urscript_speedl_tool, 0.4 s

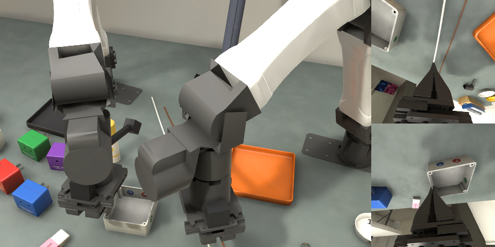R -136 533 404, -4 97 -24, 98 0 -19, 1. L 23 527 370, 3 99 -14, 98 1 21, 0. Camera 563, -1 65 76, 100 1 0

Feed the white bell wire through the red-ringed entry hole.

speedl(in_tool([0.000, 0.000, 0.000, 0.00, 0.00, 0.00]), a=5) # right
rq_move(255) # right
speedl(in_tool([0.003, 0.008, -0.015, -0.02, 0.01, 0.00]), a=5) # left
rq_move(255) # left
